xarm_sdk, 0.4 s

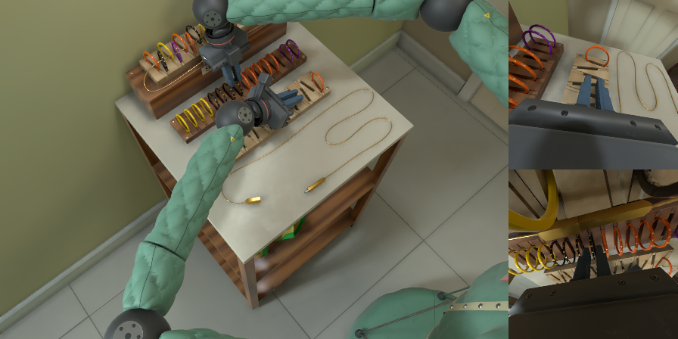R 897 16 63, -26 1 -97, -5 -100 0, 11. L 765 -73 38, -5 -90 -43, -100 5 0, 10. Camera 337 422 1017, 32 -26 -91, -67 -74 -2
right.set_servo_cartesian([897.1, 16.2, 62.5, 179.9, 15.1, -2.9])
right.set_gripper_position(88)
left.set_servo_cartesian([764.9, -72.7, 37.9, -179.5, -64.7, -93.5])
left.set_gripper_position(76)

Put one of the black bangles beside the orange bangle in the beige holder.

right.set_servo_cartesian([897.3, 16.2, 63.1, 179.9, 15.1, -3.0])
right.set_gripper_position(3)
left.set_servo_cartesian([764.9, -72.6, 38.0, -179.5, -64.7, -93.5])
left.set_gripper_position(77)
